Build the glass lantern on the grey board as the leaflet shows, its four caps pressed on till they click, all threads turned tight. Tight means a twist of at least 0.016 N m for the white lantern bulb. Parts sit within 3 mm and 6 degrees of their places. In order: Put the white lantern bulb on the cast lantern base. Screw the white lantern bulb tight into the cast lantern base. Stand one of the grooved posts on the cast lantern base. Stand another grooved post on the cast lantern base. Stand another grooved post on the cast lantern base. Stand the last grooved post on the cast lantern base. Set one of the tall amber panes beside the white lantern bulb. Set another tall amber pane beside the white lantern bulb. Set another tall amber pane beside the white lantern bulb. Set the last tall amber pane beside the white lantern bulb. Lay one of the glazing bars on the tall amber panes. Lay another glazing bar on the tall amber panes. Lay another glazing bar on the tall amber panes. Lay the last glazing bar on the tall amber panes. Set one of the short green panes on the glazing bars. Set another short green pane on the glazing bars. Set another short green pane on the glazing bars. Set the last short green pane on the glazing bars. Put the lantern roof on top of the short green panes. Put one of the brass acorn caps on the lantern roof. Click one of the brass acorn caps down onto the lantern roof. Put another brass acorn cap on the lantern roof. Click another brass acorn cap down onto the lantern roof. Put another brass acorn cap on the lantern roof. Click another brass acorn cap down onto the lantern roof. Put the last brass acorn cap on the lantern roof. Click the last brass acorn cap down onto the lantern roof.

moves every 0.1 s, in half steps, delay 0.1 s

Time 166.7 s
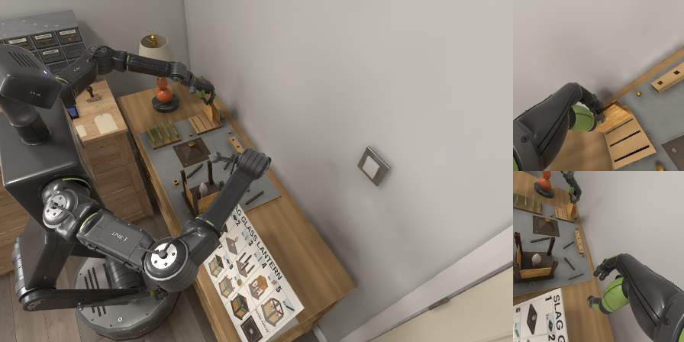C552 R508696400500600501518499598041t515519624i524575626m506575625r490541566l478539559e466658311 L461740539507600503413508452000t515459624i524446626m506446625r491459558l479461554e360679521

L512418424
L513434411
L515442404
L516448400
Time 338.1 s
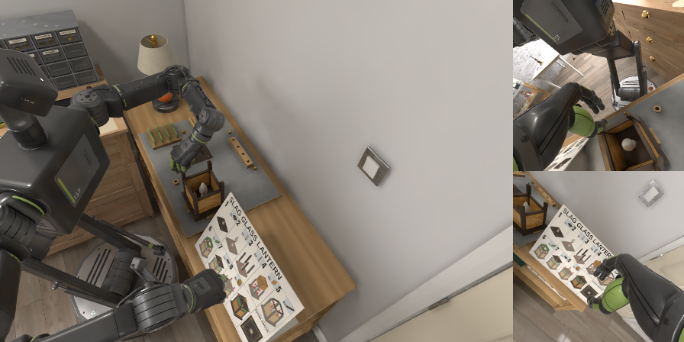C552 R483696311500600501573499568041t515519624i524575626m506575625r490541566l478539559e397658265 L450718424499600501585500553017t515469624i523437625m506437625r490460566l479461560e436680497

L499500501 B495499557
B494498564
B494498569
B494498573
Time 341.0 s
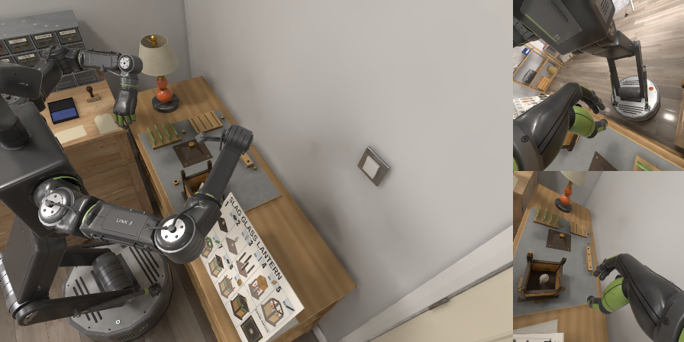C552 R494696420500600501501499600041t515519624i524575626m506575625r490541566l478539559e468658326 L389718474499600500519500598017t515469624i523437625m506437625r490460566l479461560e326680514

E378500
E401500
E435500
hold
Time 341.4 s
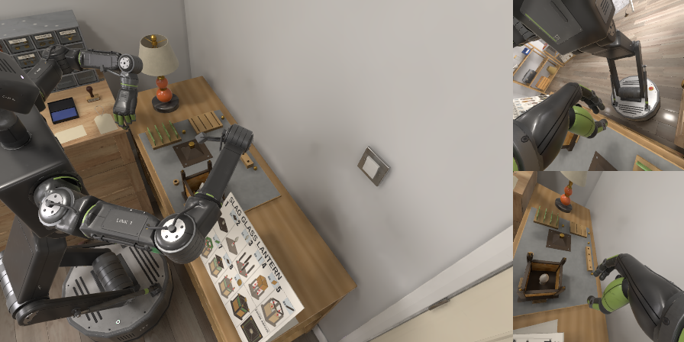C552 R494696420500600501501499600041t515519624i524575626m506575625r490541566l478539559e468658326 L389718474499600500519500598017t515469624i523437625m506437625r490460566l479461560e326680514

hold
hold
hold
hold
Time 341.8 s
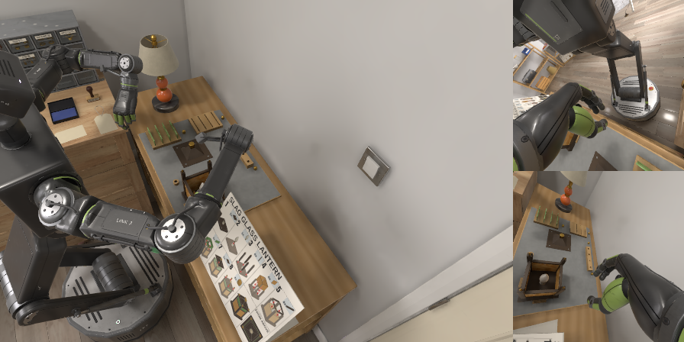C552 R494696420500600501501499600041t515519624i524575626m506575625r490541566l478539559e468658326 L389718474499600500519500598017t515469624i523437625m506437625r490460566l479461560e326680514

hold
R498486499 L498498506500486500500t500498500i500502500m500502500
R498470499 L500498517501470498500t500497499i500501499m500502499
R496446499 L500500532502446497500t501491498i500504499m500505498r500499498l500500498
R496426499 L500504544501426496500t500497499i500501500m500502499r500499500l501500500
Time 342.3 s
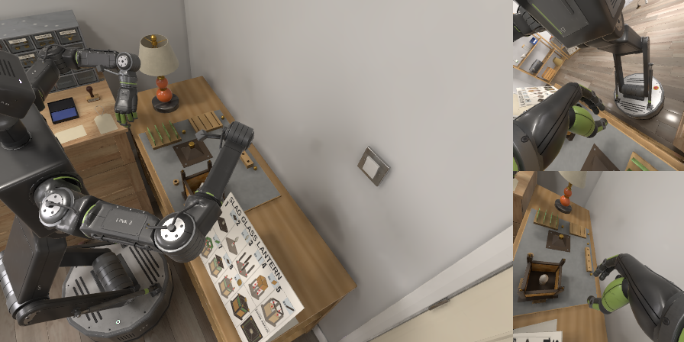C552 R494692420499600501501499600041t515519624i524575626m506575625r490541566l478539559e468657327 L390718477499600501503499600013t515467624i523438625m506439625r490460566l479461560e323680514

R496420499 L501508550501414496500t500493498i500503499m500504499r500500498l500500498
R497426500 L503514554501410496500t501490496i499506498m500505498r500500497l501500497e417492485
R498448499 L505518552499408494500t500502501i500499501m500499501r500500501l500500501
R500470497 L505522552499406494500t500500501i500500501m500499500r499500500l501500500
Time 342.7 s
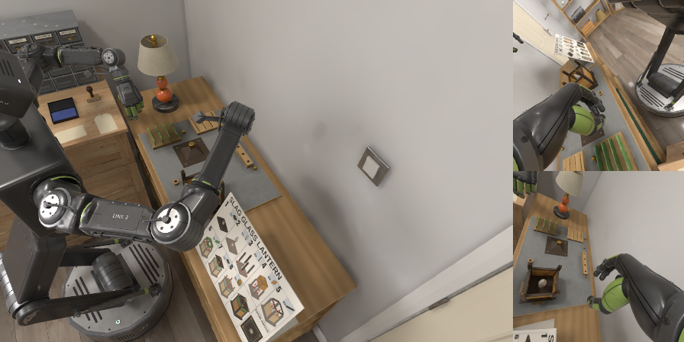C552 R494676420500600501501499600041t515519624i524575626m506575625r490541566l478539559e468652330 L391721488501600501441500581000t516457621i523443623m506444623r490460563l479461557e306679512

R500486497 L505530552501408496500t499510504i501496502m500495502r500500502l500500502
L505536552501410496500r500500501l500500501
L504544550499412494500
L504552547499416494500r500500501
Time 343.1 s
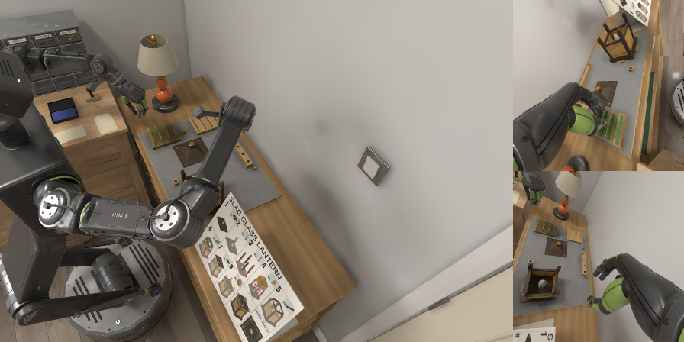C552 R494673420500600501501499600041t515519624i524575626m506575625r490541566l478539559e468650331 L392728500503600501403503523011t515466624i524440626m506439625r490460565l479461559e293679507

L506568543500420493500t500501500
L504586542499424494500
L504596532499438494500
L505600521501458496500e530534509
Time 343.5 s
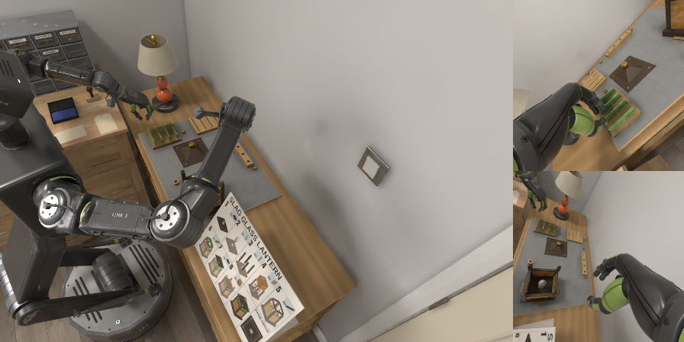C552 R494673420500600501501499600041t515519624i524575626m506575625r490541566l478539559e468650331 L393745510506600501406506465013t515467625i524439626m506439625r490460566l479461559e292682507

L502582511501476498500
L499554504
L498528499
L498510496
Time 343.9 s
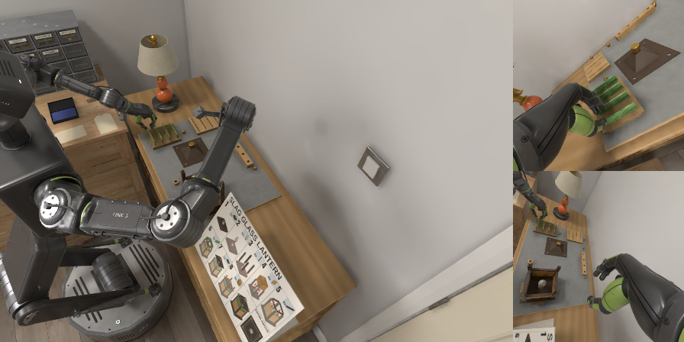C552 R494674420500600501501499600041t515519624i524575626m506575625r490541566l478539559e468650331 L394760513507600502413507451013t515467625i524439626m506439625r490460566l479461559e297688508

L500500497
hold
hold
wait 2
L501502491
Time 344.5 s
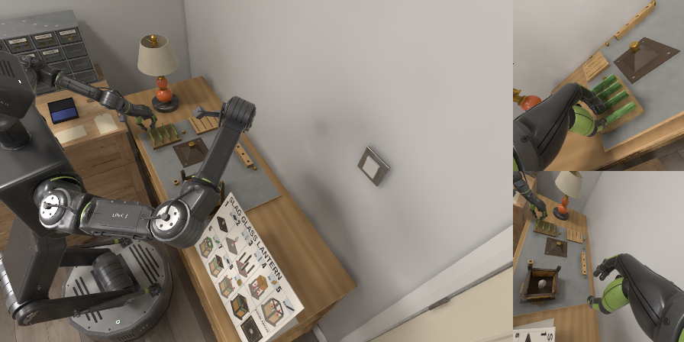C552 R494674420500600501501499600041t515519624i524575626m506575625r490541566l478539559e468650331 L394761512507600502413507451013t515467625i524439626m506439625r490460566l479461559e297689508

L505508482
L509518477500498500500
L508526479
L503526485
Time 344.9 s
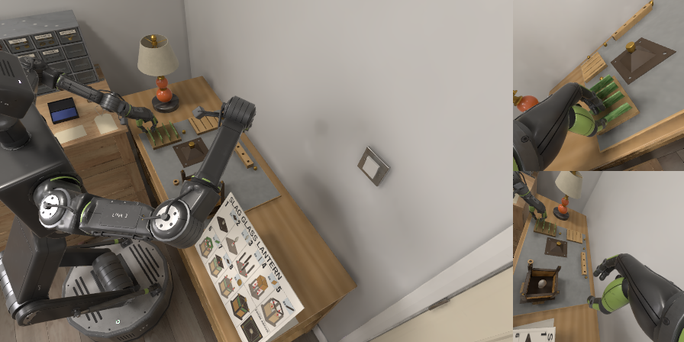C552 R494674420500600501501499600041t515519624i524575626m506575625r490541566l478539559e468650331 L395764509507600502413507451013t515467625i524439626m506439625r490460566l479461559e299691508

L499520494
L498512499
hold
L498498499
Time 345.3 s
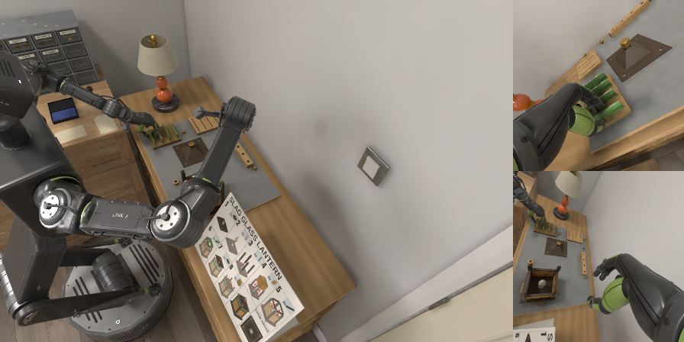C552 R494674420500600501501499600041t515519624i524575626m506575625r490541566l478539559e468650331 L396768508507600502413507451013t515467625i524439626m506439625r490460566l479461559e301694508

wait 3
Lt500494500i500506500m500504500
hold
Lt500494500i500506500m500505500
Lt500494499i500506499m500505500
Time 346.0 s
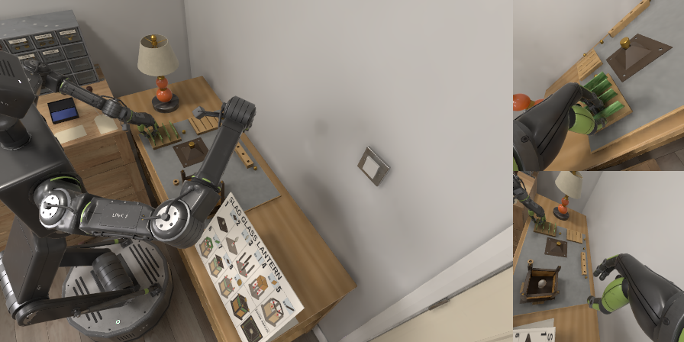C552 R494674420500600501501499600041t515519624i524575626m506575625r490541566l478539559e468650331 L396769508506600502413507451009t515465625i524442626m506441625r490460566l479461559e301694508

Lt500495499m500505500
Lt500499500i500501500m500505500
Lt500495498i499503499m500501499
Lt501488496i498506498m500503498r500500498l500500498
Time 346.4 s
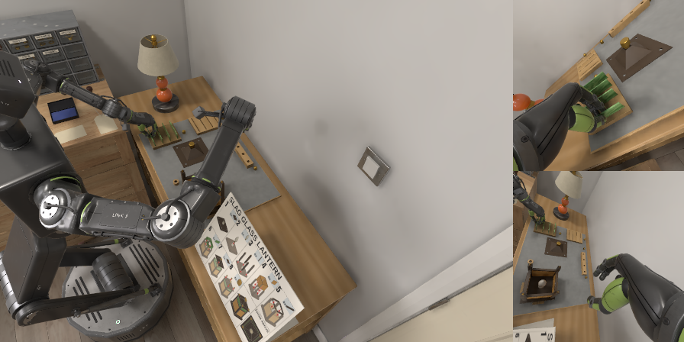C552 R494674420500600501501499600041t515519624i524575626m506575625r490541566l478539559e468650331 L396768508507600502413507451000t515461625i525446626m506446626r490460566l479461559e301694508

Lt502482493i497509496m500506496r500500497l501500497
Lt502482493i497510496m499507496
Lr500500497l501499497
Lr500500497
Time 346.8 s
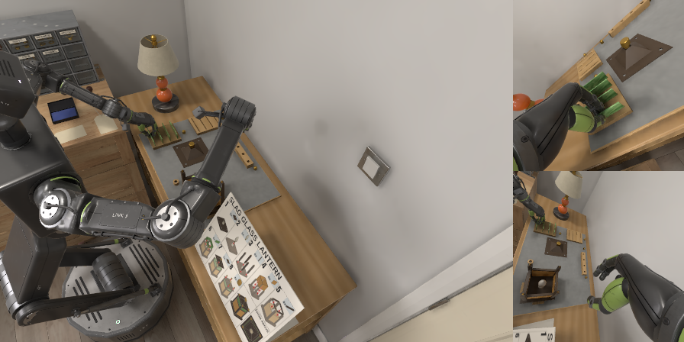C552 R494674420500600501501499600041t515519624i524575626m506575625r490541566l478539559e468650331 L396769508506600502413507451000t515459624i523447626m507446625r490460563l479461557e301694508

Ll500500498
Lr500500497l500500498
hold
Lr500499497l500499498
hold
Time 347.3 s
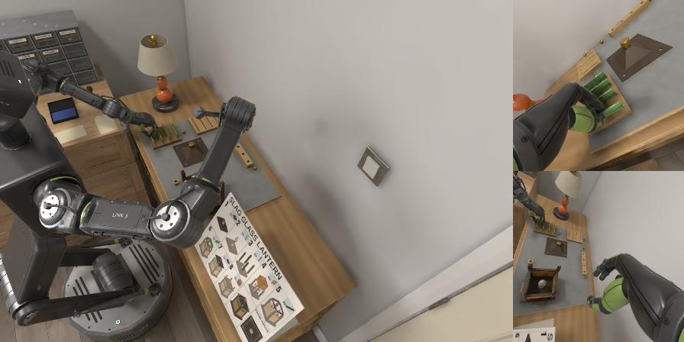C552 R494674420500600501501499600041t515519624i524575626m506575625r490541566l478539559e467650331 L396769508507600502413507451000t515459624i523447626m505446625r490460559l479460553e301694508

Ll501501501
Ll501501501
Ll501501501
Ll501501501
hold
Ll501501501
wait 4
L498492499
L498488499
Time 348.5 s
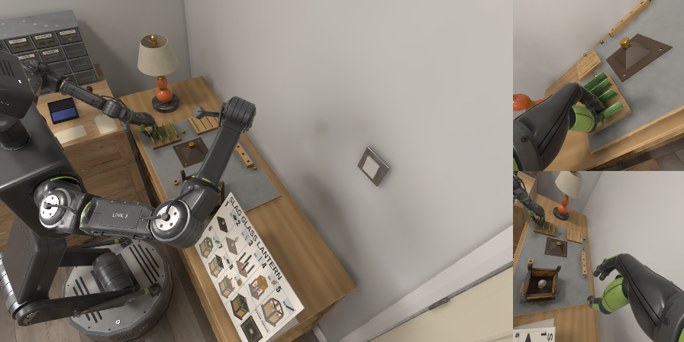C552 R494674420500600501501499600041t515519624i524575626m506575625r490541566l478539559e467650331 L396769508507600502413507451000t515459624i523447626m505446625r490459558l480462554e301694508

L498482499
L500472497
L503448495500502500500
L507426490500506500500
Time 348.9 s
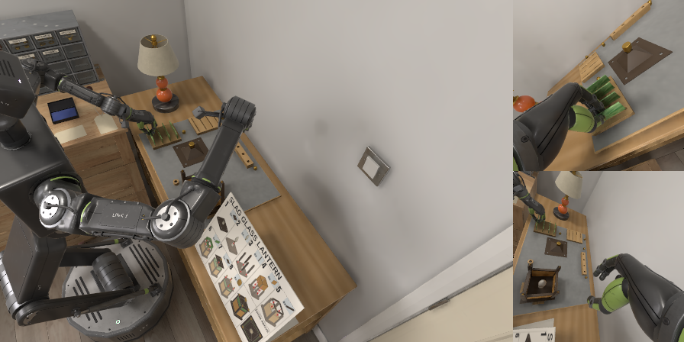C552 R494674420500600501501499600041t515519624i524575626m506575625r490541566l478539559e467650331 L396765508507600502413507451000t515459624i523447626m505446625r490459558l480462554e300692508

L520410475500512500500
L536404457499520502500
L547412440500528503500e544476517
L556426432500532503500
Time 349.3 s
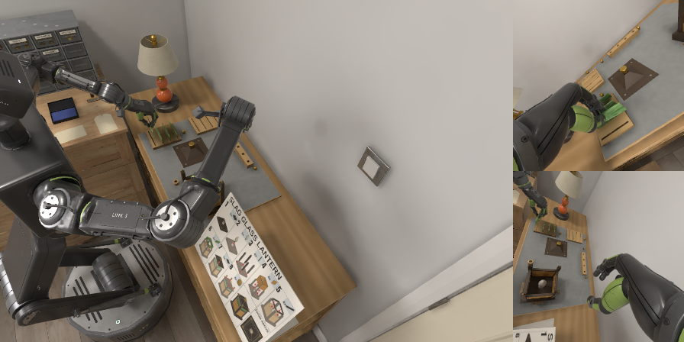C552 R494673420500600501501499600041t515519624i524575626m506575625r490541566l478539559e468650331 L402744501506600502408507462000t515459624i523447626m505446625r490459558l480462554e301687509

L560438425499536502500
L565446419500538500500
L566452417500540500500
L568458414500542500500
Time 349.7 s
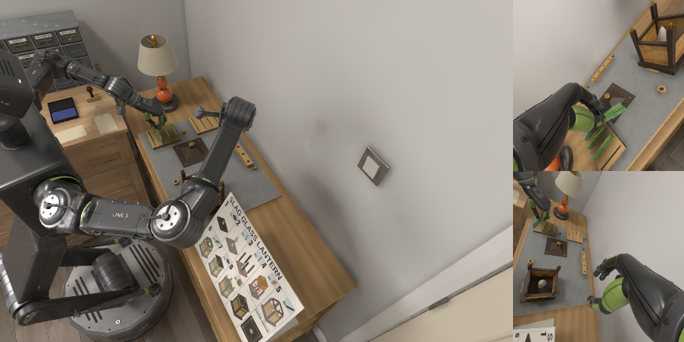C552 R494674420500600501501499600041t515519624i524575626m506575625r490541566l478539559e468650331 L416731484505600501401506489000t515459624i523447626m505446625r490459558l480462554e316684513

L568466414500542500500e600486497
L570470412497542500500e599482492
L570474412497542500500
L571478410498542499500
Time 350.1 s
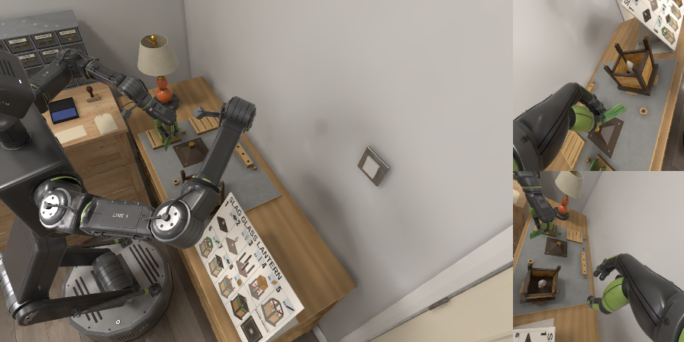C552 R494674420500600501501499600041t515519624i524575626m506575625r490541566l478539559e467650331 L431724464504600498402505521000t515459624i523447626m505446625r490459558l480462554e338681513

L571480410500542497500
L570482412500542497500
L570486412498544499500
L571490410498544499500
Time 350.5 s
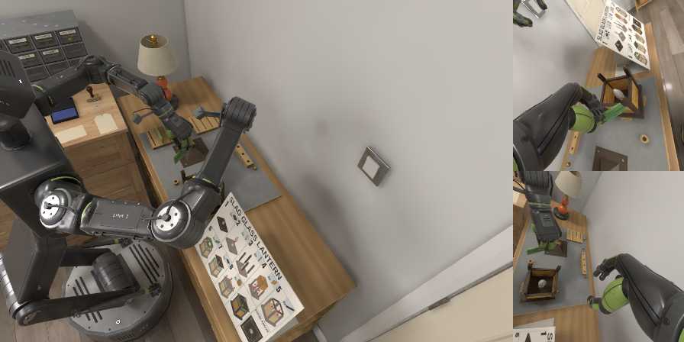C552 R494674420500600501501499600041t515519624i524575626m506575625r490541566l478539559e467650331 L445721447504600497412505548000t515459624i523447626m505446625r490459558l480462554e361681505

L570494412500542497500
L570496412500542497500e592506415
L566500414500542497500e585502408
L560504422498538496500e576490407
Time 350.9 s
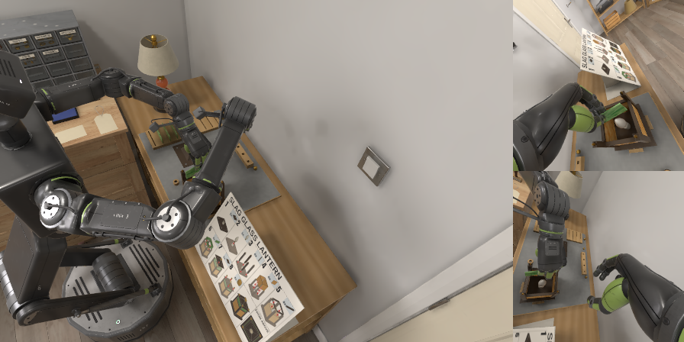C552 R494674420500600501501499600041t515519624i524575626m506575625r490541566l478539559e467650330 L462720427503600495433506574000t515459624i523447626m505446625r490459558l480462554e382682489

L540510447500526497500e549484431
L520510472500514497500e526488460
L506506492500506497500e510496483
Le505498493
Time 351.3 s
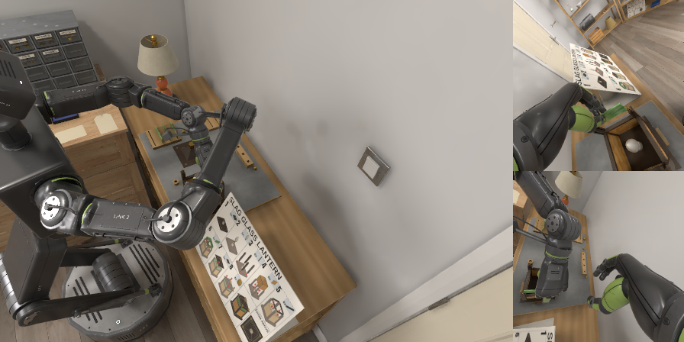C552 R494674419500600501501499600041t515519624i524575626m506575625r490541566l478539559e467650331 L472722414503600494450507586000t515459624i523447626m505446625r490459558l480462554e393680474

hold
hold
hold
hold
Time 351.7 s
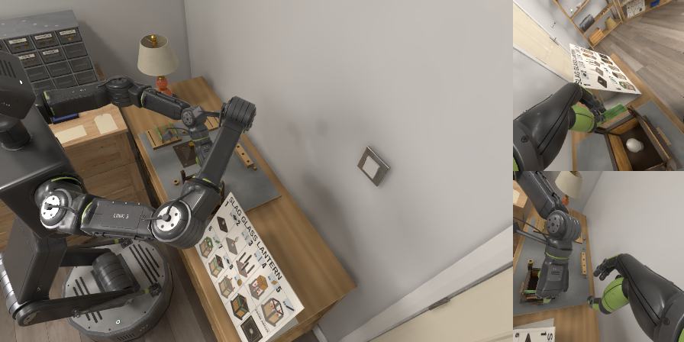C552 R494674420500600501501499600041t515519624i524575626m506575625r490541566l478539559e467650331 L472722414503600494451507587000t515459624i523447626m505446625r490459558l480462554e394679473

hold
hold
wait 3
L494496501
hold
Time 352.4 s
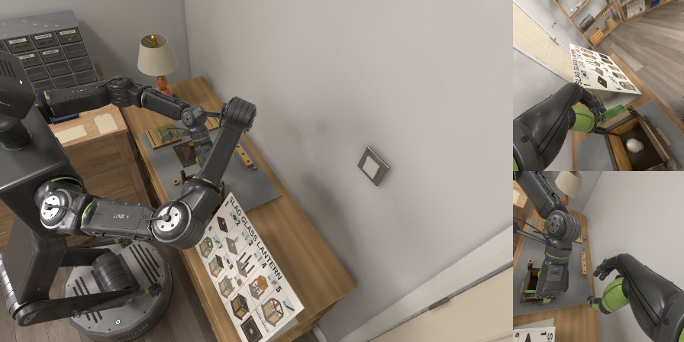C552 R494674420500600501501499600041t515519624i524575626m506575625r490541566l478539559e467650331 L472722414503600494451507587000t515459624i523447626m505446625r490459558l480462554e394679474

hold
L497498500
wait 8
L497494500499500502500
L496492499498500503500
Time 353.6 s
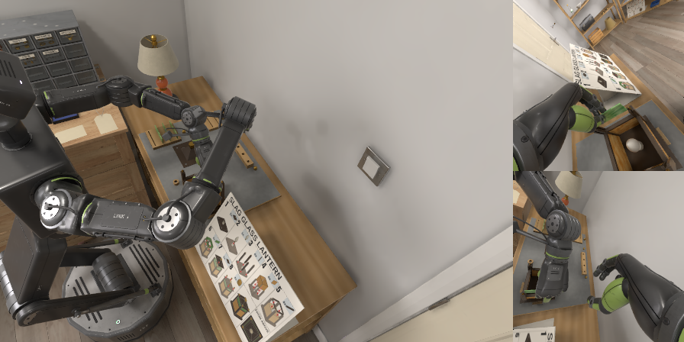C552 R494674420500600501501499600041t515519624i524575626m506575625r490541566l478539559e467650331 L472722414503600494451507587000t515459624i523447626m505446625r490459558l480462554e393679474

L496492499497500505500
L496492499498500506500
hold
hold
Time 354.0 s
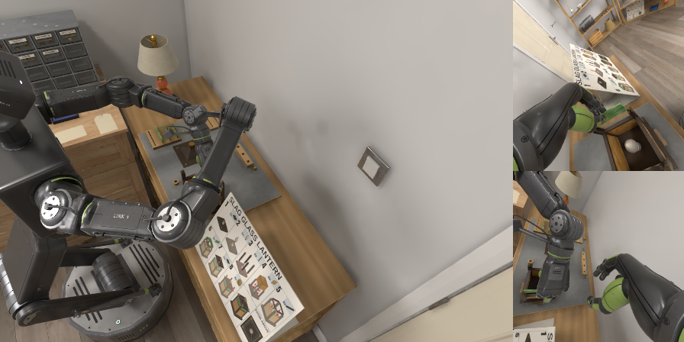C552 R494674420500600501501499600041t515519624i524575626m506575625r490541566l478539559e467650331 L472721414499600492450507587000t515459624i523447626m505446625r490459558l480462554e394679473

hold
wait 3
L496504499500498500500
L497512498501496498500
L497514498501496498500
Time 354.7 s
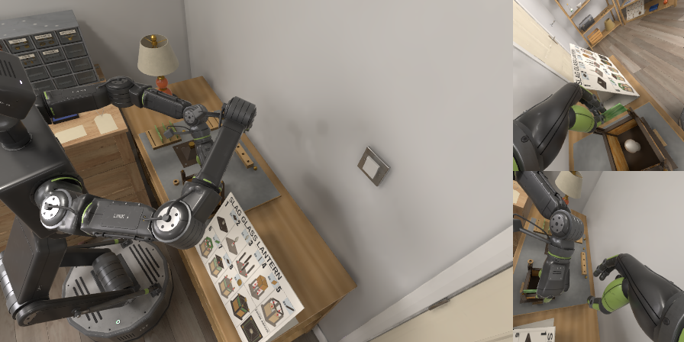C552 R494674420500600501501499600041t515519624i524575626m506575625r490541566l478539559e467650331 L471722414499600492450506586000t515459624i523447626m505446625r490459558l480462554e394679473

L496512499501498498500
L498512499
L500508497
L500506497
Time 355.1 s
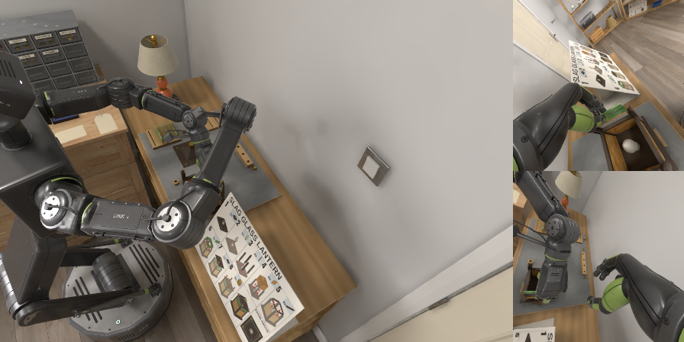C552 R494674420500600501501499600041t515519624i524575626m506575625r490541566l478539559e467650331 L472725414500600493448506585000t515459624i523447626m505446625r490459558l480462554e394681473

L500506497
L497504498
L494500498
L492500501
